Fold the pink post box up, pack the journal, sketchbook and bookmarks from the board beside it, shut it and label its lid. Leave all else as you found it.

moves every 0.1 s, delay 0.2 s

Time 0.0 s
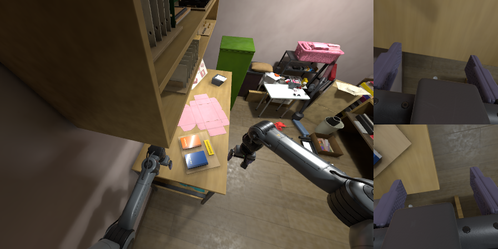C552 R575675320500600500597500476094e601582257 L462701321500600500597500475094e438653234 E514552

hold
R500498500 L500498500
R500492500e500492500 L500492500e500492500
R500484500e500483500 L500484500e500483500
R500477501e500478500 L500477501e500478500
R500473500e501477500 L500474500e500479501
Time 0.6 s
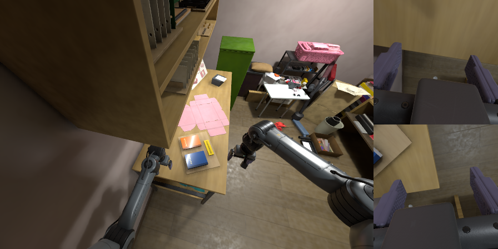C552 R574675320500600500597500476094e601582257 L462700321500600500597500476094e438653234 E514552

R500476500e501478500 L500476500e500480500
R501479500e500479500 L500479500e500480500
R500482500e500481500 L500481500e500480500
R500481500e500481500 L500481500e500480500
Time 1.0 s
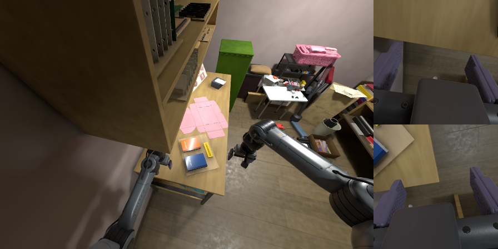C552 R575673320500600500597500476094e601581256 L462699321500600500597500476094e438653235 E514552

R500481500e500481500 L500481500e500480500
R500480500e500480500 L500480500e500480500
R500484500e499481500 L500484500e500480500
R500491500e498487501 L500491500e500484499
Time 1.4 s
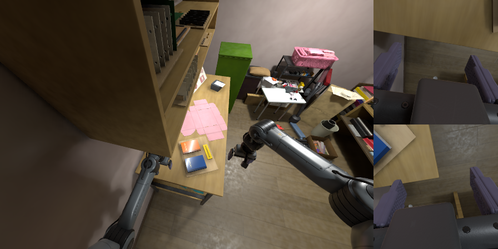C552 R575674320500600500597500476094e601581256 L462699321500600500597500476094e438653235 E514552

hold
hold
hold
hold
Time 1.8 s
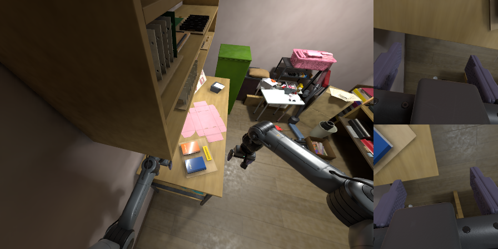C552 R575676320500600500597500476094e601582257 L462701321500600500597500475094e438653234 E514552

hold
R500500499
R500503498500498500500
R500509494500494500500
R500516489500490501500
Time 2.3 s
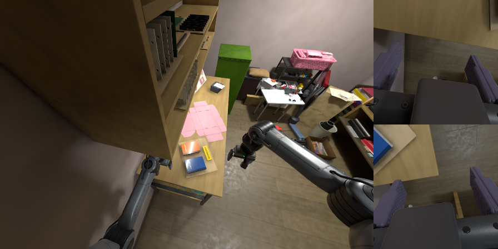C552 R575676320500600500597500476094e601582256 L462701321500600500597500476094e438653234 E514552

R500522484500487501500e509516490
R500527479500483501500e510522488
R500531475500479502500e512521485
R500534471500477502500e513522481
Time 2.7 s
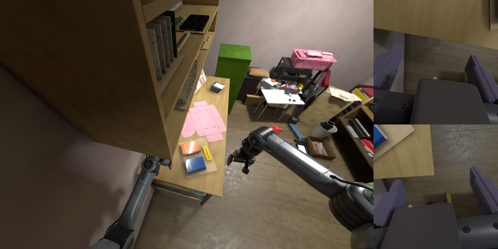C552 R575683314499600500600501493094e604589252 L462701321500600500597500476094e438653234 E514552

R500536466501475501500e514524478
R499537461501472502500e515525474 L500500500
R499536457501471502500e516524471
R499534455502470501500e516523468
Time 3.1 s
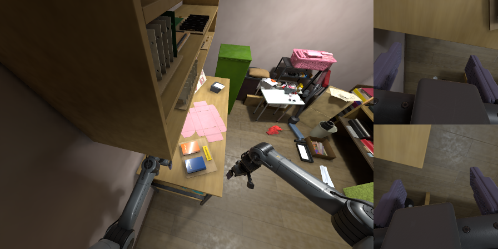C552 R574699300497600499595503530094e611599243 L462701321500600500597500476094e438653234 E514552

R498532452502469501500e515522465
R498529450502470501500e514519464
R499525449502470500500e513516463
R500520449502470500500e513513462
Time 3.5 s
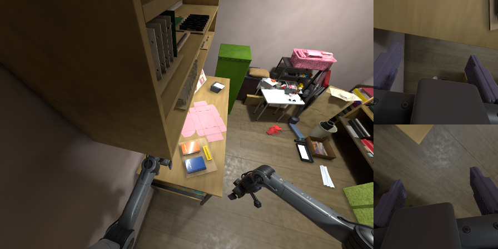C552 R574714280495600500572504570094e617608228 L462701322500600500597500476094e438653235 E514552

R500516450502472500500e512509463
R500513453501473499500e510506465
R500509456501475499500e508504468
R501506460501477499500e508502470
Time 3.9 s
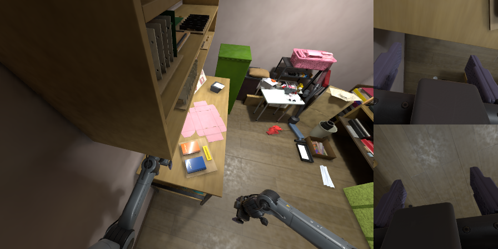C552 R574722258496600500535501594094e622613212 L462701321500600500597500476094e438653235 E514552

R502503463501479498500e507500473
R501501468500482498500e506498477
R501500474500485499500e504498482
R501499480500488499500e503498485
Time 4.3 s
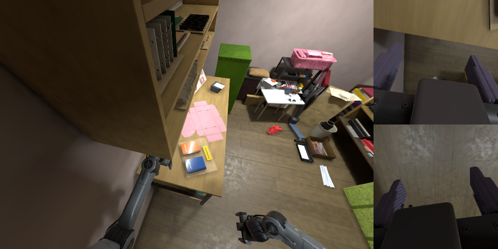C552 R574724240498600500501500600094e625613200 L462701321500600500597500476094e438653235 E514552

R501499485500492499500
R500500491500495499500
R500500496
hold
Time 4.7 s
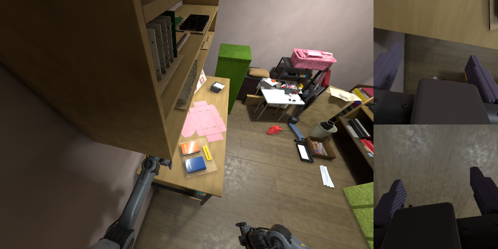C552 R574724232500600500485500599094e626612195 L462701321500600500597500476094e438653235 E514552

hold
hold
B501499501
B503496503
B506493506
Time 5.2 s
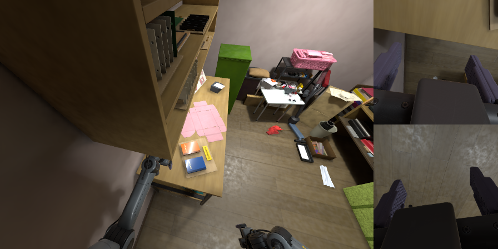C552 R574724232500600500484500599094e627612195 L462701321500600500597500476094e438653235 E514552

B508489509
B511485512
B514482515
B516479518
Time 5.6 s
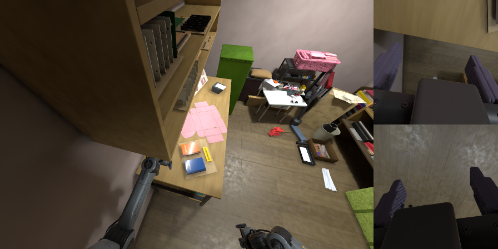C552 R574724232500600500484500599094e627612195 L462701321500600500597500476094e438653235 E514552

B519476521
B521473523
B524470526
B526467528
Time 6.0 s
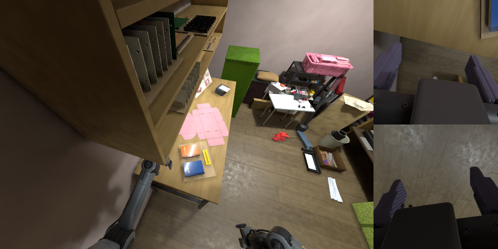C552 R574724232500600500484500599094e627612195 L462701321500600500597500476094e438653234 E514552

B529465531
B531462533
B533459535
B534457537
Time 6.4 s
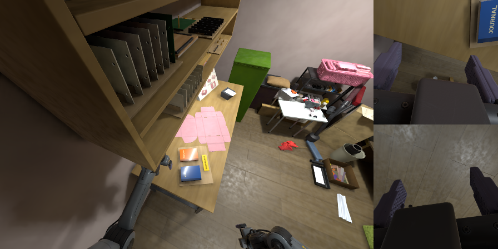C552 R574724232500600500484500599094e627612195 L462701321500600500597500475094e438653234 E514552

B536455539
B539453541
B540451542
B541450544
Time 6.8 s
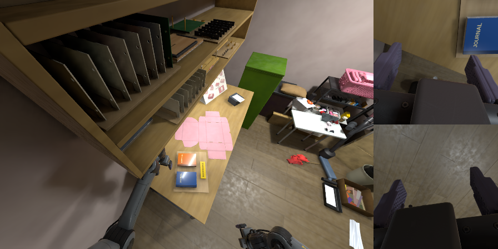C552 R574724232500600500484500599094e627612195 L462701321500600500597500476094e438653234 E514552

B543449545
B544447546
B545445547
B545445548
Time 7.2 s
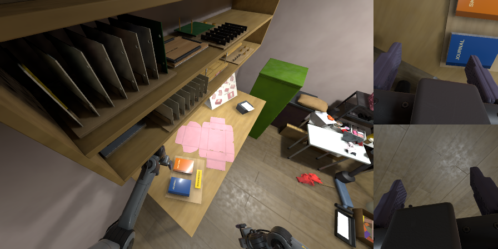C552 R574724232500600500484500599094e627612195 L462701322500600500597500476094e438653234 E514552

B546444549
B547443550
B548443550
B548443550
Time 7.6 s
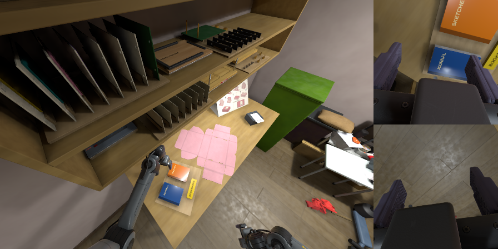C552 R574724232500600500484500599094e627612195 L462701321500600500597500476094e438653234 E514552

B547443550
B547443550
B547443549
B547444549
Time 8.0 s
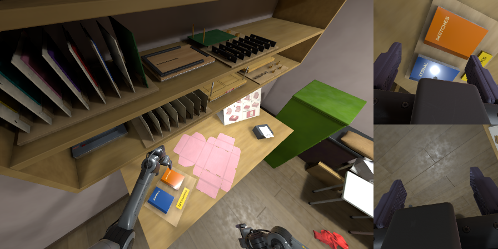C552 R574724232500600500484500599094e626612195 L462701321500600500597500476094e438653234 E514552

B546445548
B545446547
B543447546
B542448545
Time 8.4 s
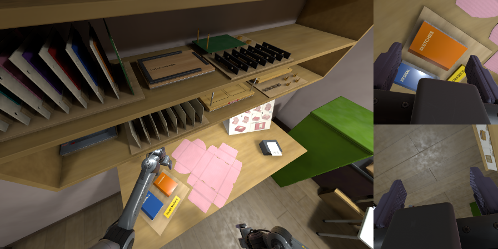C552 R574724232500600500484500599094e626612195 L462701321500600500597500476094e438653234 E514552

B541450544
B540452543
B538454541
B536455539
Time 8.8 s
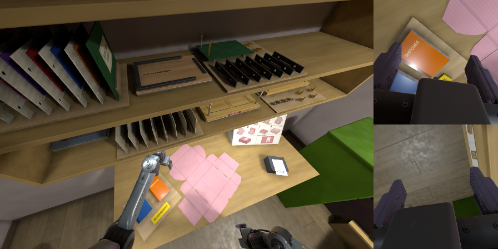C552 R574724232500600500484500599094e626612195 L463701322500600500597500476094e438653234 E514552

B534457536
B532460534
B530463532
B528465530
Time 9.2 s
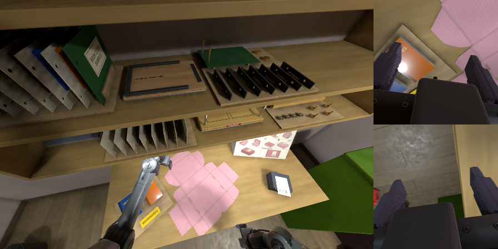C552 R574724232500600500484500599094e626612195 L462701321500600500597500476094e438653234 E514552

B526467528
B523471525
B521474523
B518477520
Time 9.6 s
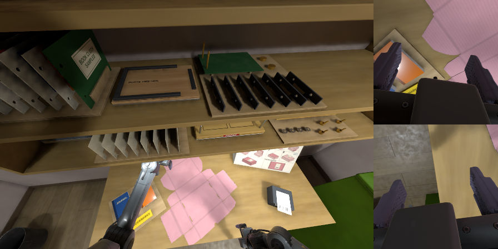C552 R575724232500600500484500599094e626612195 L463701322500600500597500476094e438653234 E514552

B516480517
B513483514
B508492511
B505499509
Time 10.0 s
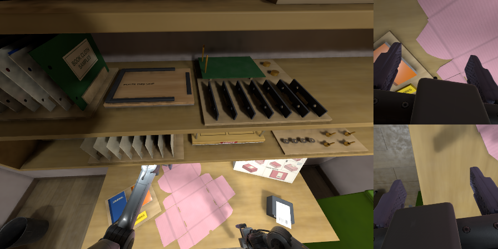C552 R574724232500600500484500599094e626612195 L462701322500600500597500476094e438653234 E514552

B503502506
hold
hold
hold
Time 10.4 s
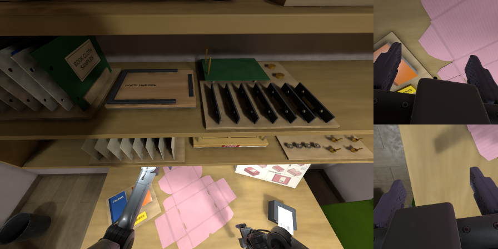C552 R574724232500600500484500599094e627612195 L462701322500600500597500476094e438653234 E514552

hold
hold
E488510
E464532
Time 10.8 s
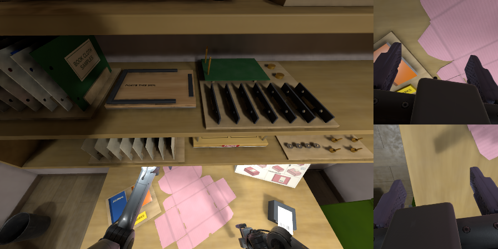C552 R574724232500600500484500599094e627612195 L462701322500600500597500476094e438653235 E514552

E439554
E428563
E440552
hold
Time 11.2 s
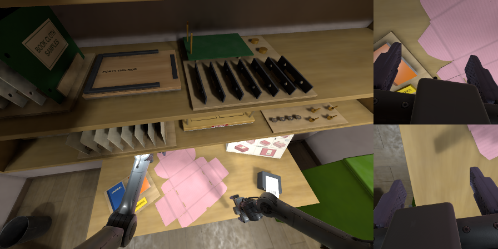C562 R573721250500600500464500593094e631609225 L445698315500600500600500496094e439650225 E502563

hold
hold
hold
hold
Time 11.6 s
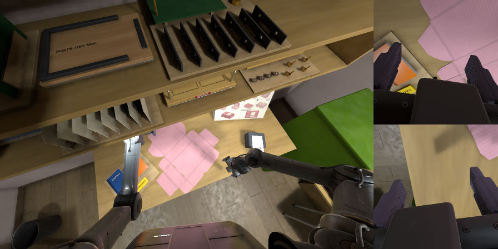C569 R570719261500600500453500588094e631607243 L435696309500600500600500508094e441648219 E495569

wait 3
L501500502502499501500
L503500504504498503500
L506500506507497505500
L511500507509496506500
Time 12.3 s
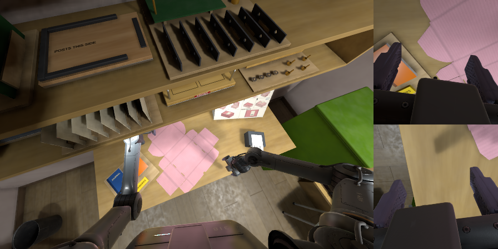C569 R570719261500600500453500588094e631607243 L436696310498600503599502510094e439649218 E495569

L517502505512496506500
L525504502514496504500
L535508496515497501500e476499482
L544511487514498498500e472498481
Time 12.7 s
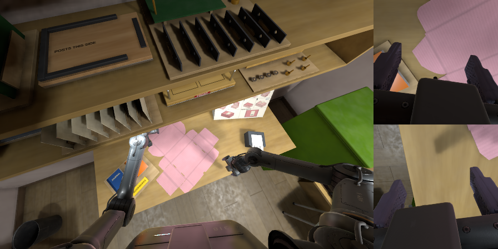C569 R570719261500600500453500588094e631607243 L443697312489597520598508517094e431649213 E495569

L550515474512499493500e472496479
L555519461510499488500e473495477
L557521449506500485500e473493477
L555521439502500484500e475492478
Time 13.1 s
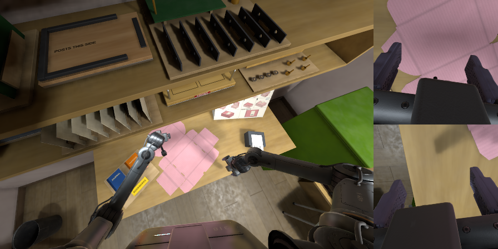C569 R570719261500600500453500588094e631607243 L464703302496593537598496521094e418647205 E495569

L550519432499500483500e477491479
L543516430495500483500e479491481
L534512434493500485500e482491484
L525508444493499488500e485492488
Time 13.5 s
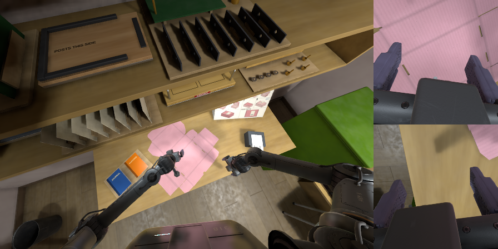C569 R570719261500600500453500588094e631607243 L486712273518591536594473522094e408643197 E495569

L517505458494499491500e489494491
L510502476496500494500e494496495
L504501490
hold
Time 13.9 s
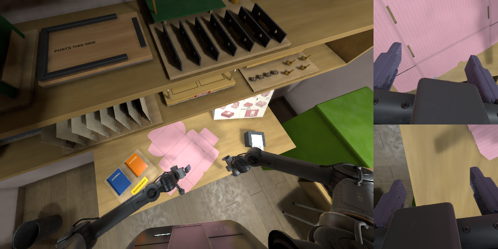C569 R570719261500600500453500588094e631607243 L494714254530591529589462526094e403640193 E495569

hold
hold
L499509513500499500460
R498501500500499500460 L499518525500498500460
R490508501500496500460 L500521529500498500460
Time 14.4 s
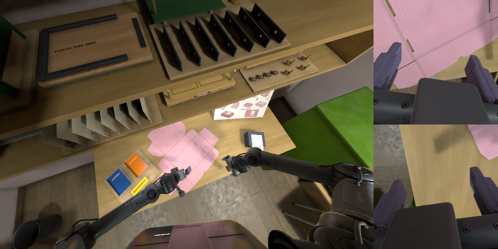C569 R570720261500600500453500588094e631607243 L494715254531591529589462526094e404641193 E495569

R481516500500492500460 L500521527500498500460
R476520499500490500500 L502523525500498500460
R476519499500489500500 L505525524501498500460
R477519499500489500460 L508527520500498500460
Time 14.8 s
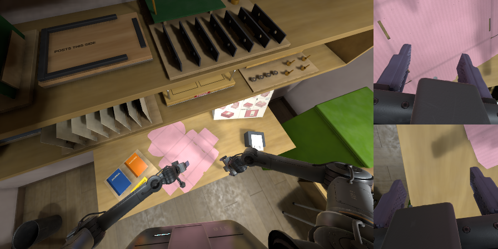C569 R565724261500600500445500584086e626613246 L494725267530591530588462529054e411645199 E495569

R477519499500490500460 L509527515500498501468
R479517500500491500460 L506523508e514504513
R482514500500492500460 L502517502
R485511500500494501460 L499513500
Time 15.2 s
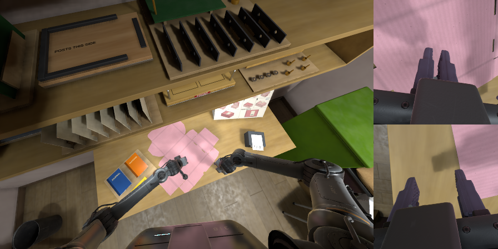C569 R554733260500600500433500574054e617621249 L498736275529591531587462531000e420647206 E495569

R490508500500496500460 L500510500
R496504499500498500469 L501509500
L501511500
hold
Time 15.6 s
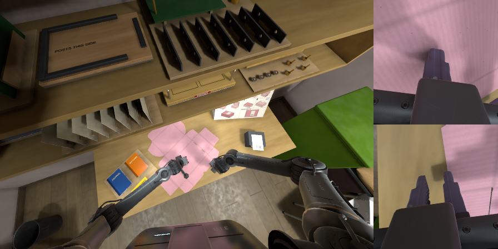C569 R548737260500600500427500568014e612624251 L498741275529591531587462531000e421648207 E495569

L500511500
hold
hold
hold
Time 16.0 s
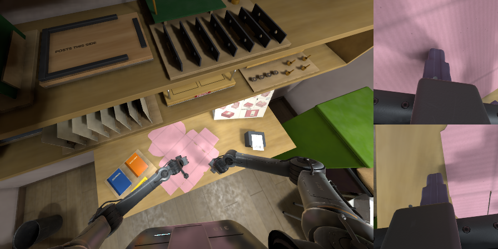C569 R548737260500600500427500568000e612624251 L498741275529591531587462531000e421648206 E495569

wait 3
R503499501
hold
R502499500
hold
hold
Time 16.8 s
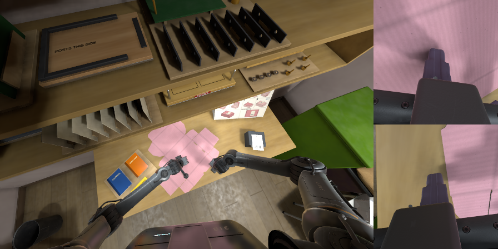C569 R549737260500600500427500568000e613624250 L498741275529591531587462531000e421648206 E495569

R501506500
R501512500
R500512501
R499509503
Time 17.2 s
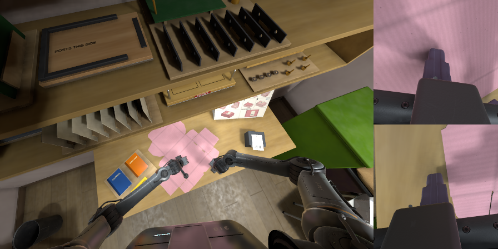C569 R549740260500600500427500568000e611625250 L498741275529591531587462531000e421648206 E495569

R497504505
R496501505
R495501506
R493501507
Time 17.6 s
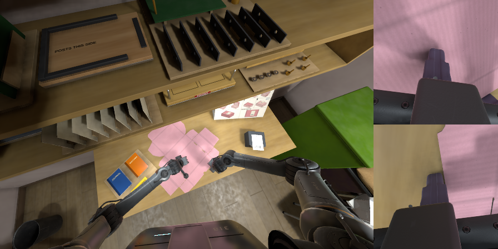C569 R548742261500600499427501568000e609626251 L498741275529591531587462531000e421648207 E495569

R495499506
R496497505
R495493505502500503500
R494488505504500504500
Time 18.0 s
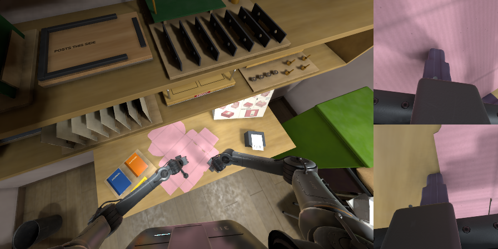C569 R547742262501600499427501568000e608627252 L498741275529591531587462531000e421648207 E495569

R493484506506500506500 L501511499
R491481507507500508500
R488479509507501508500
R485478512506501508500
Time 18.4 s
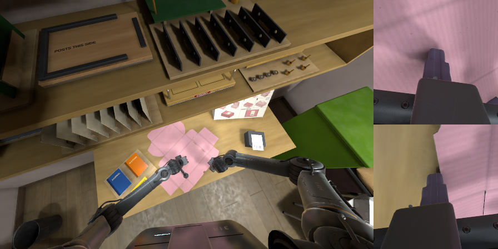C569 R546736263495600506427492568000e614623250 L498741275529591531587462531000e421648207 E495569

R481479516506500507500
R477482519505500506500e499496508
R473488523 L501511498500500500500
R471496525501500503500
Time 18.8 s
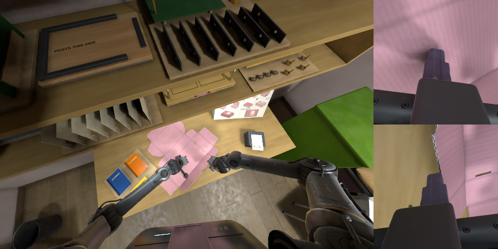C569 R541728268488598513428482567000e617620251 L497741275529591531587462531000e421648207 E495569

R474504523501500503500
R479507520502500502500
R482512518502500502500
R484515516502500502500
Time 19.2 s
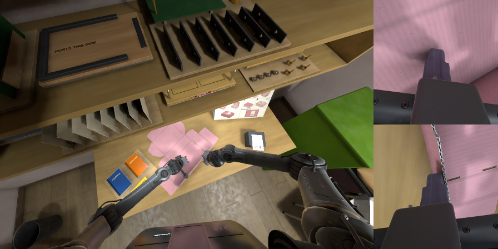C569 R530728278484598515429478567000e610623255 L498741275529590531587461531000e421648206 E495569

R488517512
R492518509502500501500
R495517506
R496517505
